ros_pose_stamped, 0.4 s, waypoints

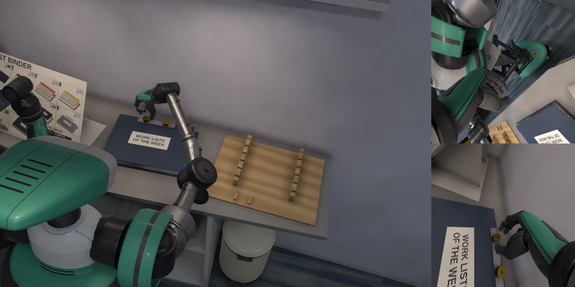R 649 38 938, 1 4 -100, 48 88 4, 33, tips 15 23 124, 24 70 125, 6 71 125, -10 40 66, -22 39 59. L 300 167 1099, 38 -43 -82, 91 2 41, 12, tips 15 -33 124, 21 -60 125, 4 -60 125, -12 -61 122, -27 -63 109. Base. Camera -311 -416 2050, 62 12 -77, 24 -97 5
right_pose: {position: {x: 0.6486, y: 0.0379, z: 0.9384}, orientation: {x: 0.247, y: 0.969, z: 0.022, w: 0.001}}
right_gripper: {position: 0.0329}
right_thumb: {thumb_x: 0.0145, thumb_y: 0.0226, thumb_z: 0.1240}
right_index: {index_x: 0.0239, index_y: 0.0703, index_z: 0.1251}
right_middle: {middle_x: 0.0064, middle_y: 0.0708, middle_z: 0.1255}
right_ring: {ring_x: -0.0102, ring_y: 0.0401, ring_z: 0.0658}
right_little: {little_x: -0.0216, little_y: 0.0393, little_z: 0.0592}
left_pose: {position: {x: 0.2999, y: 0.1668, z: 1.0991}, orientation: {x: 0.701, y: 0.646, z: -0.008, w: 0.301}}
left_gripper: {position: 0.0118}
left_thumb: {thumb_x: 0.0149, thumb_y: -0.0334, thumb_z: 0.1242}
left_index: {index_x: 0.0213, index_y: -0.0603, index_z: 0.1249}
left_middle: {middle_x: 0.0036, middle_y: -0.0601, middle_z: 0.1249}
left_ring: {ring_x: -0.0121, ring_y: -0.0613, ring_z: 0.1219}
left_little: {little_x: -0.0270, little_y: -0.0625, little_z: 0.1091}
base: {forward: 0.0000, left: 0.0000, turn_left: 0.000}

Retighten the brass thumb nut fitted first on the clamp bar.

right_pose: {position: {x: 0.6476, y: 0.0418, z: 0.9341}, orientation: {x: 0.208, y: 0.978, z: 0.025, w: 0.003}}
right_gripper: {position: 0.0325}
right_thumb: {thumb_x: 0.0147, thumb_y: 0.0225, thumb_z: 0.1240}
right_middle: {middle_x: 0.0064, middle_y: 0.0705, middle_z: 0.1254}
right_ring: {ring_x: -0.0103, ring_y: 0.0403, ring_z: 0.0650}
right_little: {little_x: -0.0213, little_y: 0.0392, little_z: 0.0592}
left_pose: {position: {x: 0.2997, y: 0.1667, z: 1.0992}, orientation: {x: 0.701, y: 0.646, z: -0.009, w: 0.301}}
left_gripper: {position: 0.0124}
left_thumb: {thumb_x: 0.0145, thumb_y: -0.0334, thumb_z: 0.1239}
left_index: {index_x: 0.0213, index_y: -0.0607, index_z: 0.1257}
left_middle: {middle_x: 0.0036, middle_y: -0.0600, middle_z: 0.1248}
left_ring: {ring_x: -0.0118, ring_y: -0.0618, ring_z: 0.1217}
left_little: {little_x: -0.0271, little_y: -0.0625, little_z: 0.1091}
